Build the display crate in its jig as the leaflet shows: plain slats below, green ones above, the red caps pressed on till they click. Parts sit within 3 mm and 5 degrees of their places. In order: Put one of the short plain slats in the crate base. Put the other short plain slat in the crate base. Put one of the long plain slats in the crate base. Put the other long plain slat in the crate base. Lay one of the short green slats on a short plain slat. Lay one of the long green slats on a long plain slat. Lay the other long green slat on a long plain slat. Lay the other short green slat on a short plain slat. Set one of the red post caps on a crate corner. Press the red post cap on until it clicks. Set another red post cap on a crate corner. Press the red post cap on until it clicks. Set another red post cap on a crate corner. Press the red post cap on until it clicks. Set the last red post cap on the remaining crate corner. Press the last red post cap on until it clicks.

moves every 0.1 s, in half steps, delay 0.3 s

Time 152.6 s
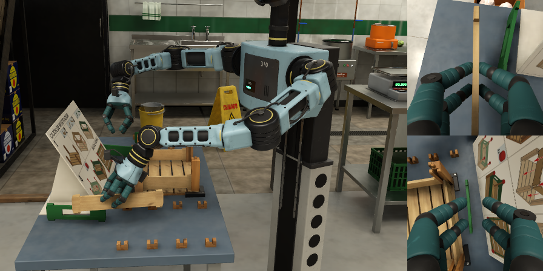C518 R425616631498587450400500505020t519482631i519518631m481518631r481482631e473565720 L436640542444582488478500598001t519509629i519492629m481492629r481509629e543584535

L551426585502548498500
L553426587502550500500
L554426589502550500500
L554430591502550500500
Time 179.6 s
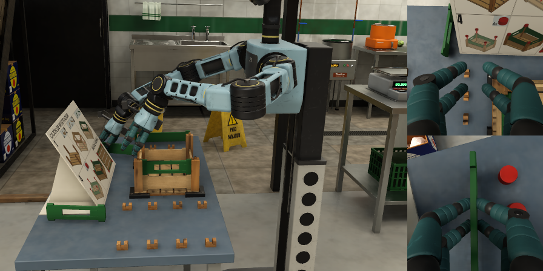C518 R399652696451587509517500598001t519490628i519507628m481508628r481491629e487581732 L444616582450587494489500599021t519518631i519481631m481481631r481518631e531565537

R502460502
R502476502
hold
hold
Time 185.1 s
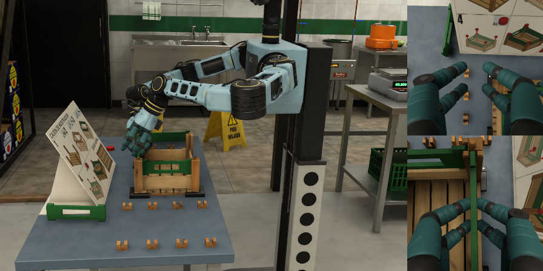C518 R445638626506587451400502491001t519490628i519507628m481508628r481491629e485581716 L444616582450587494489500599021t519518631i519481631m481481631r481518631e531565537

Rt500497500i500503500m500503500r500497500
hold
hold
hold
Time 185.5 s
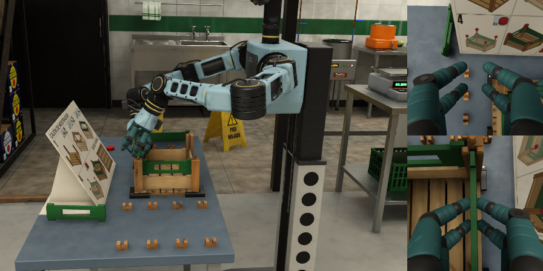C518 R445639626506587451400501491004t519488629i519509629m481510629r481489629e485581716 L444616582450587494489500599021t519518631i519481631m481481631r481518631e531565537

R502498502
Rt500501500
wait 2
Rt500499500i500502500m500502500r500498500
Rt500498500
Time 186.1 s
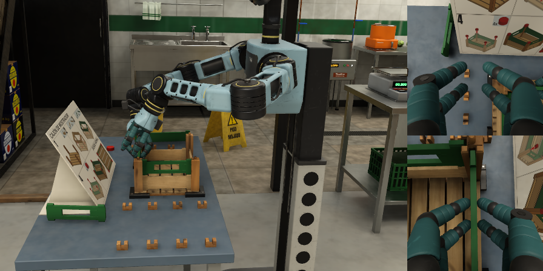C518 R445639626506587451400501491010t519486629i519512628m481513629r481486629e485581716 L444616582450587494489500599021t519518631i519481631m481481631r481518631e531565537

Rm500502500
Rt500498501i500504501m500504501r500497501
Rt500496502i500506502m500505502r500496501
Rt500496502i500507502m500506502r500495501
Rt500496501m500505502r500496501
Rt500497501i500504501r500497501
hold
Rm500502500
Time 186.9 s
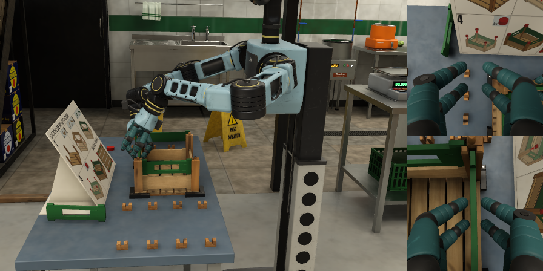C518 R445639626506587451400501491019t519482630i519517630m481517630r481482630e485581716 L444616582450587494489500599021t519518631i519481631m481481631r481518631e531565537

Rm500501500
hold
R502498504r500499500
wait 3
R502488504
R502472504
R503446508
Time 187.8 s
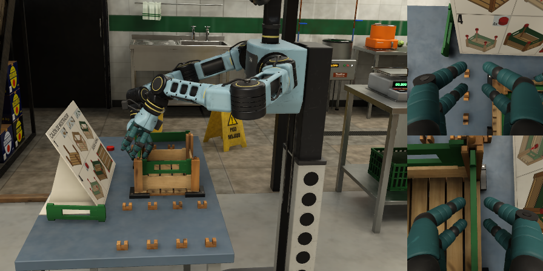C518 R445639626506587451400501491024t519480631i519520631m481520631r481479631e485581716 L444616582450587494489500599021t519518631i519481631m481481631r481518631e531565537

R503426514500504500500t500501500m500499500r500501500
R504418536500512500500t500505498i500494498m500493498r500507498
R504422560500520500500t500501500i500500501m500499500r500501500
R506434592500530500500t500506498i500492497m500491497r500509497 L502498504
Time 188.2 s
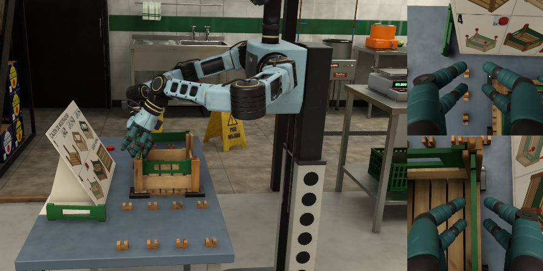C518 R445634626505587451400501491024t519480631i519520631m481520631r481479631e484578718 L444616582450587494489500599021t519518631i519481631m481481631r481518631e531565537

R508446614500538498500t500498501i500502501m500501501r500498501
R508456630500544498500t500499501i500501501m500502501r500499501
R508462636500546498500
R508468638500548500500r500498501
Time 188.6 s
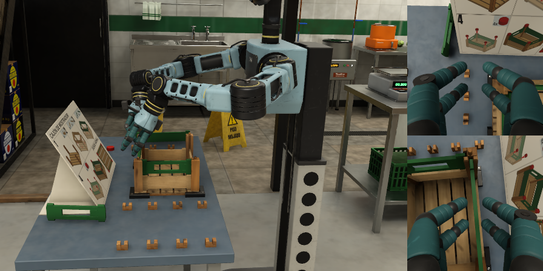C518 R445622636499587451400501503016t519484630i519516630m481515630r481484630e485573733 L444616582450587494489500599021t519518631i519481631m481481631r481518631e531565537

R509472640500548500500e566476612
R507480640500548500500e573474605
R507486642500548498500
R507492642500548498500
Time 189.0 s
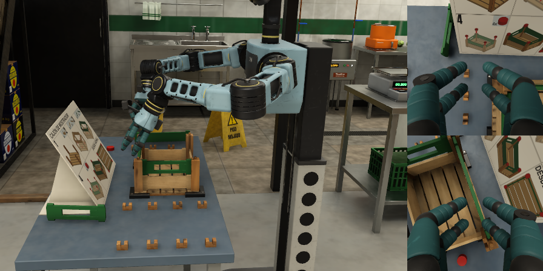C518 R445616658486587452404500529021t519481631i519519631m481518631r481482631e493570753 L444616582450587494489500599021t519518631i519481631m481481631r481518631e531565537

R507498642500548498500
R509506640502548500500
R508516636502548500500
R508528632502548500500
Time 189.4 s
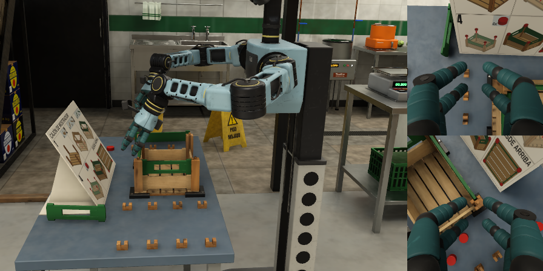C518 R445613681474586457416501554021t519481631i519519631m481518631r481482631e507566768 L444616582450587494489500599021t519518631i519481631m481481631r481518631e531565537

R505542628500548500500
R507558622500548500500
R506570618502548500500
R506576614502548500500
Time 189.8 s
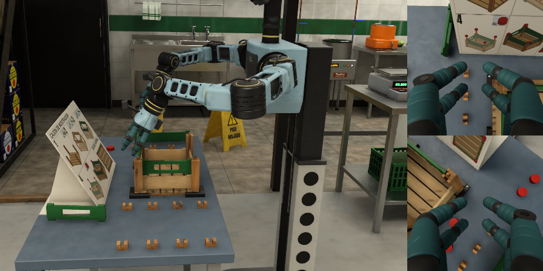C518 R446616703463586466433501574021t519481631i519519631m481518631r481482631e521564777 L444616582450587494489500599021t519518631i519481631m481481631r481518631e531565537

R506578612502548500500
R507578608502546500500
R507574602502544500500
R507560582502536500500
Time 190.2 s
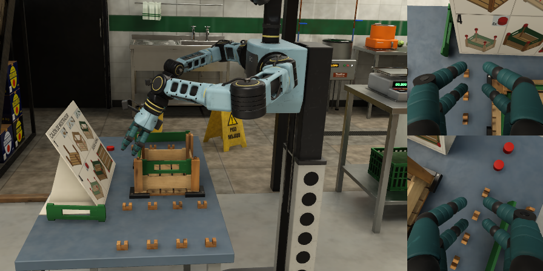C518 R446628723455586477456501590021t519481631i519519631m481518631r481482631e530563781 L444616582450587494489501599021t519518631i519481631m481481631r481518631e531565537

R504542560500526502500
R504524534
hold
R505504506502502500500
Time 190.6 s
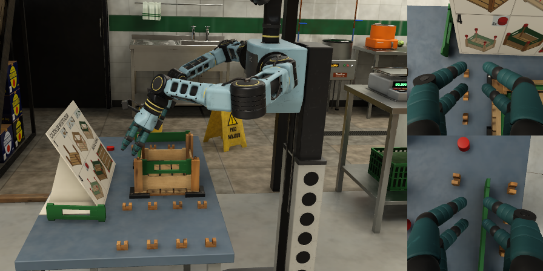C518 R446639738452587488477501597021t519481631i519519631m481518631r481482631e534563782 L444616583450587494489501599021t519518631i519481631m481481631r481518631e530565537

hold
R502498500
hold
R502508498
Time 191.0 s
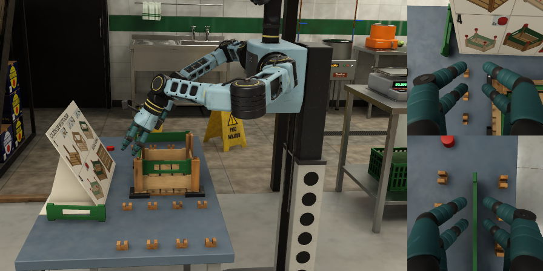C518 R446641742451586490482500598021t519481631i519519631m481518631r481482631e534563782 L444616582450587494489501599021t519518631i519481631m481481631r481518631e530565537

R502526496500502500500
R502548496
R500566498
R502570498t500504499i500495499m500496499r500504499
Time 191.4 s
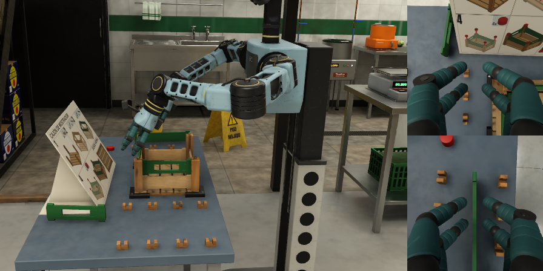C518 R446643742451587491482500598021t519481631i519519631m481518631r481482631e533563782 L444616582450587494489501599021t519518631i519481631m481481631r481518631e530565537

R502560500t500511496i500484494m500485494r500515494
R504542500t500505498i500493498m500493498r500507498
R504522498t500511496i500484493m500483493r500517493
R504510500t500496502i500506503m500505503r500495503
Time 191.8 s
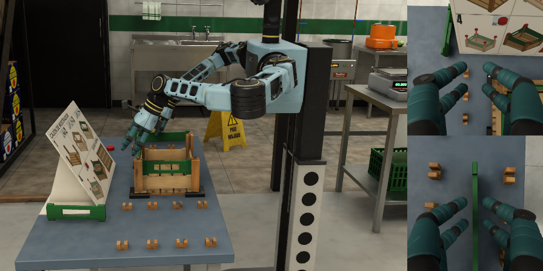C518 R446654741451587491482500598013t519485630i519515630m481515630r481485630e530567780 L444616582450587494489501599021t519518631i519481631m481481631r481518631e530565537

Ri500505502r500496502
Rt500504499i500492497m500492497r500508497
Rt500518491i500473485m500473485r500527485
Rt500528483i500460470m500460470r500540470
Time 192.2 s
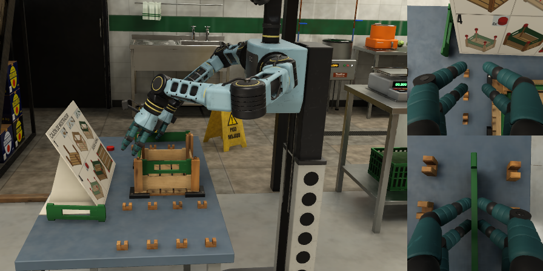C518 R446656741451587491482500598009t519487630i519512630m481512630r481487630e529568780 L444616582450587494489501599021t519518631i519481631m481481631r481518631e530565537

Rt500526483i500463471m500462470r500538470
R502494498
R502488500t500525484i500464471
R502472500
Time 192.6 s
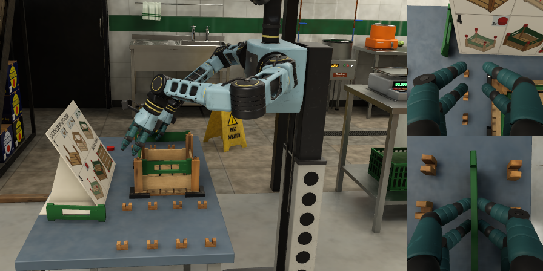C518 R446657741451587491482500598001t519490629i519508628m481508629r481491629e529568780 L444616582450587494489501599021t519518631i519481631m481481631r481518631e530565537

R502454500
R502440500
R502434498
R502440500
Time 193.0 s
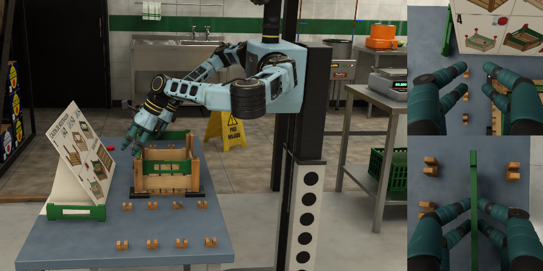C518 R446653741451587491483500598001t519490628i519508628m481508629r481491629e530567780 L444616582450587494489501599021t519518631i519481631m481481631r481518631e530565537

R502452500
R502470500
hold
R502492500
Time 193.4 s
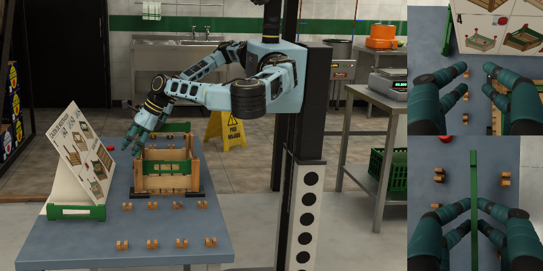C518 R446644741451587491482500598001t519490628i519508628m481508629r481491629e533564782 L444616582450587494489501599021t519518631i519481631m481481631r481518631e530565537

R502496500
hold
hold
hold
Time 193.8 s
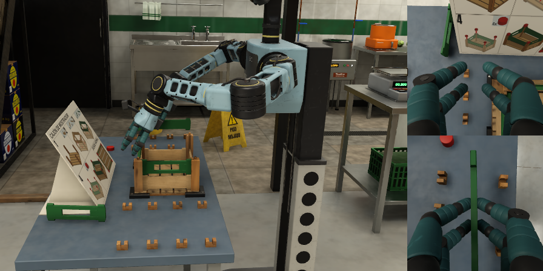C518 R446642741451587491482500598001t519490628i519508628m481508629r481491629e534563782 L444616582450587494489501599021t519518631i519481631m481481631r481518631e530565537

hold
R502498498
R502498496
hold
Rt500524485r500538469
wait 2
R505486493500496500500
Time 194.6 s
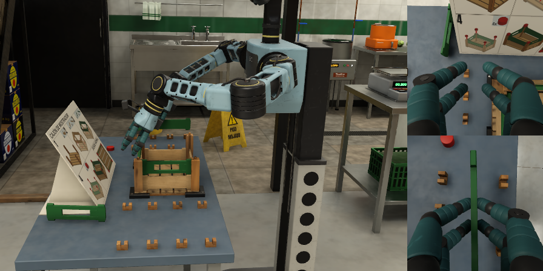C518 R446642741451587491482500598001t519490628i519508628m481508629r481491629e533563782 L444616582450587494489501599021t519518631i519481631m481481631r481518631e530565537

R508468485500488500500
R515436472500476500500
R520410460500466500500
R525392447500458500500
R528390437500452498500
